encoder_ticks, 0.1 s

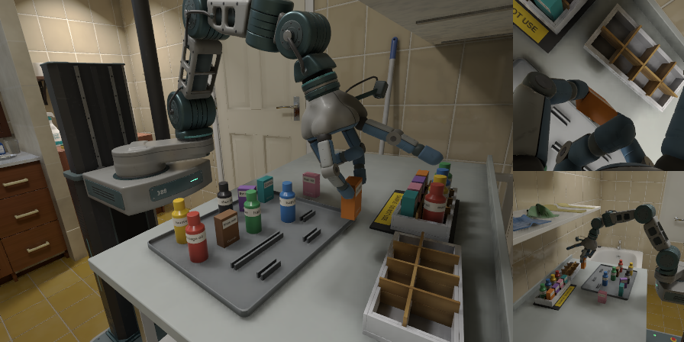R joints -57 71 28 86 -11 47 87, 660 66 144, 33 6 -94, -1 -100 -7, 41, tips 0 -29 157, 126 0 136, 0 30 158, 24 0 99. Torso joints 591. Base. Camera 808 -384 315, -60 74 -30, 79 61 -6
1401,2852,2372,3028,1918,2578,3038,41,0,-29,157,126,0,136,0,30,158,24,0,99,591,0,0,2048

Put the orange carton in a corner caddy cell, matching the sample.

1459,2744,2460,2918,1937,2589,3073,26,0,-27,156,127,0,135,0,26,156,24,0,99,591,0,0,2048
